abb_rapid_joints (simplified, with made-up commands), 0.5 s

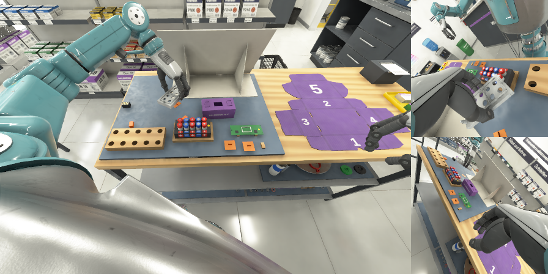R joints 73 64 -46 119 94 -78 -3, 444 -227 210, 0 0 -100, 57 82 0, 22, tips 15 28 124, 23 65 125, 6 65 125. L joints 67 62 -47 87 110 -91 -68, 468 339 134, 0 0 -100, 1 100 0, 53, tips 15 -10 124, 23 -78 125, 7 -78 125. Torso joints 294. Base. Camera 137 34 478, 50 27 -82, 47 -88 0
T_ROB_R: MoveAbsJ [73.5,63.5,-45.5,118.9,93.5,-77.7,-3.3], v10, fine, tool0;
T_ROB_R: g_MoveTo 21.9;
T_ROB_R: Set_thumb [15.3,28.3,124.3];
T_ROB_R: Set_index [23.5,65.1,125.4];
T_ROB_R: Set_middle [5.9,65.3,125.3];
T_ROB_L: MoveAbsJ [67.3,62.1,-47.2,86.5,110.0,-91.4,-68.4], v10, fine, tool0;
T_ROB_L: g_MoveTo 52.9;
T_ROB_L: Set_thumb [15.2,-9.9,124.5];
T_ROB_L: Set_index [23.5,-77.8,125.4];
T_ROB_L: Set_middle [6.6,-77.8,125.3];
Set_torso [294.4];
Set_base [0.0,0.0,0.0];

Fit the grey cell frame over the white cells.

T_ROB_R: MoveAbsJ [73.5,63.5,-45.5,118.9,93.6,-77.7,-3.3], v10, fine, tool0;
T_ROB_R: g_MoveTo 21.7;
T_ROB_R: Set_thumb [15.5,28.7,124.3];
T_ROB_R: Set_index [23.4,65.0,125.4];
T_ROB_R: Set_middle [5.9,64.5,125.3];
T_ROB_L: MoveAbsJ [69.9,56.1,-51.3,87.7,111.3,-99.8,-80.4], v100, fine, tool0;
T_ROB_L: g_MoveTo 37.9;
T_ROB_L: Set_thumb [17.2,-37.8,119.5];
T_ROB_L: Set_index [22.4,-64.4,123.4];
T_ROB_L: Set_middle [5.6,-63.2,121.3];
